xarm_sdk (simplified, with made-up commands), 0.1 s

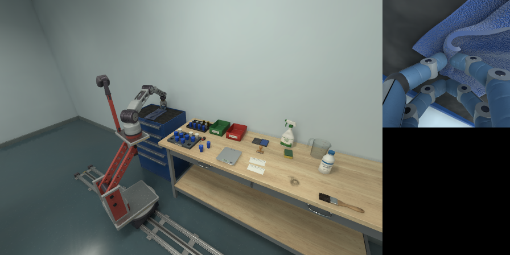R 856 448 97, 14 32 -94, -92 40 0, 1, tips 19 -5 147, 18 12 147, -18 4 148, -18 -6 148. Base. Camera -400 -1455 984, 60 64 -48, 71 -70 -5
arm.set_servo_cartesian([856.3, 448.4, 97.2, -179.9, 20.6, -113.8])
arm.set_gripper_position(8)
arm.move_thumb(19.1, -5.5, 147.0)
arm.move_index(18.4, 11.7, 147.4)
arm.move_middle(-18.4, 4.3, 147.8)
arm.move_ring(-18.4, -5.6, 147.5)
base.move(0.0, 0.0, 0.0)

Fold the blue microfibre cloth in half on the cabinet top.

arm.set_servo_cartesian([857.2, 447.6, 97.5, -179.9, 20.6, -113.7])
arm.set_gripper_position(0)
arm.move_thumb(18.3, 12.8, 137.4)
arm.move_index(18.4, -16.7, 132.9)
arm.move_middle(-18.4, -23.1, 131.0)
arm.move_ring(-18.4, 21.3, 131.7)
